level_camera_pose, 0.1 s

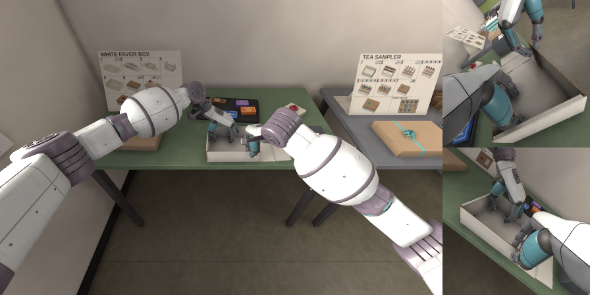R 121 541 483, 0 100 0, -15 0 99, 6, tips 22 48 151, 29 78 153, 5 71 154. L 6 582 601, 0 100 0, -100 0 -4, 49, tips 21 -23 153, 30 -93 155, 6 -93 154. Base. Head 0 47. Camera 1385, 0 73 68, 100 0 0
R530635371500600500485500599006t500500500i500500500m500500500 L502646400500600500400500496049t500500500i500500500m500500500 B500500500 E500500

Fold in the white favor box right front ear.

R532629374500600500485500599027t500485501i500511501m500512500 L501649400500600500400500496048t503497500i499497501
